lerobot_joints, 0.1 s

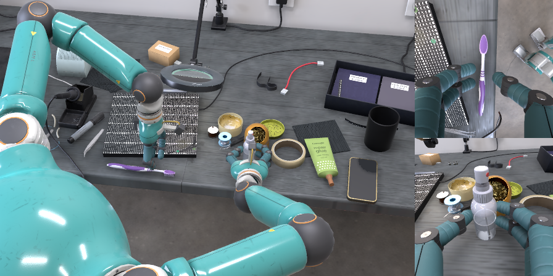R joints 114 40 -105 94 158 31 33, 628 121 47, 61 73 -31, 76 -65 -1, 28, tips 0 -22 146, 12 23 147, -12 23 147. L joints 131 86 -106 130 -85 69 -71, 410 237 56, 1 0 -100, -76 -65 0, 22, tips 0 20 145, 12 -19 146, -12 -19 146. Torso joints 347. Camera -159 -754 1224, 43 58 -69, 80 -60 0
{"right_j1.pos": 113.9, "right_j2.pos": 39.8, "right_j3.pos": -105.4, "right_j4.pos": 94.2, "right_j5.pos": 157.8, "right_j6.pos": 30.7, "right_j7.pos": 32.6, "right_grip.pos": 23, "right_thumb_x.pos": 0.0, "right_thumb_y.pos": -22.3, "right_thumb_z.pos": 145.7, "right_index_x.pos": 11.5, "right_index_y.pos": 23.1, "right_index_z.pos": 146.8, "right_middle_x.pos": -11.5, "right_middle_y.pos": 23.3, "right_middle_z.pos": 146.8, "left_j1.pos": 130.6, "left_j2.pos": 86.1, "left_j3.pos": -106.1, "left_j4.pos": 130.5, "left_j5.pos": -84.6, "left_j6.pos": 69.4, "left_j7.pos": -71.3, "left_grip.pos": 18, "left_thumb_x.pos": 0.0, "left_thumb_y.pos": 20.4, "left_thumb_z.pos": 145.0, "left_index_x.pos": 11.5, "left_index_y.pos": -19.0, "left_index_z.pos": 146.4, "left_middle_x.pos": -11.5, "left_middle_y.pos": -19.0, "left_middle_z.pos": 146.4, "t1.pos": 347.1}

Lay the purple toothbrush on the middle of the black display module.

{"right_j1.pos": 113.8, "right_j2.pos": 39.8, "right_j3.pos": -105.4, "right_j4.pos": 94.2, "right_j5.pos": 157.8, "right_j6.pos": 30.7, "right_j7.pos": 32.6, "right_grip.pos": 25, "right_thumb_x.pos": 0.0, "right_thumb_y.pos": -24.8, "right_thumb_z.pos": 145.7, "right_index_x.pos": 11.5, "right_index_y.pos": 25.7, "right_index_z.pos": 146.8, "right_middle_x.pos": -11.5, "right_middle_y.pos": 25.8, "right_middle_z.pos": 146.8, "left_j1.pos": 128.9, "left_j2.pos": 85.3, "left_j3.pos": -106.6, "left_j4.pos": 130.0, "left_j5.pos": -86.4, "left_j6.pos": 68.1, "left_j7.pos": -71.0, "left_grip.pos": 16, "left_thumb_x.pos": 0.0, "left_thumb_y.pos": 18.4, "left_thumb_z.pos": 144.5, "left_index_x.pos": 11.5, "left_index_y.pos": -17.4, "left_index_z.pos": 145.9, "left_middle_x.pos": -11.5, "left_middle_y.pos": -17.4, "left_middle_z.pos": 145.9, "t1.pos": 347.1}
